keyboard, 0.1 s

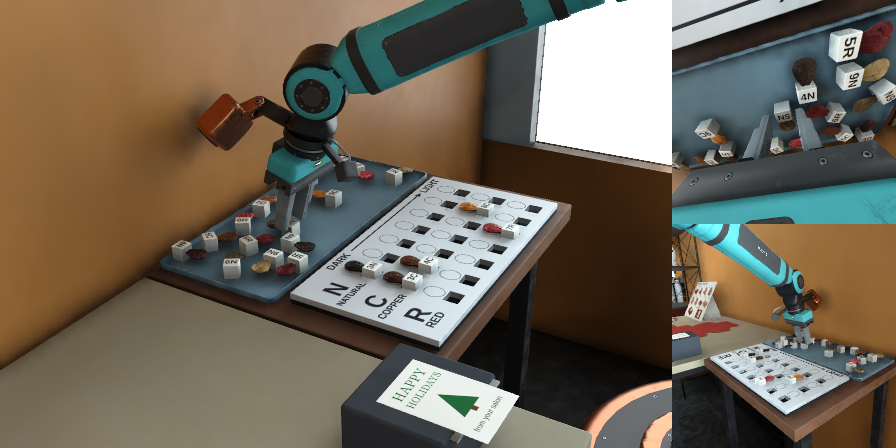R -83 551 1086, -23 96 15, -55 0 -83, 33. Base. Camera 589, -1 46 89, 100 3 0

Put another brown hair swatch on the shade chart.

> f1
